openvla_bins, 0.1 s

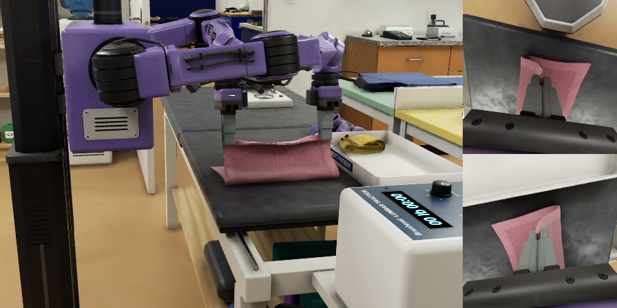R 235 -48 1390, 1 99 14, 22 13 -97, 5. L -7 -35 1336, 2 99 13, -21 -12 97, 5. Base. Camera 439, 1 -96 -28

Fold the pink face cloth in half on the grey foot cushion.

127 134 135 125 128 128 0 127 134 136 125 127 128 0 128 128 128
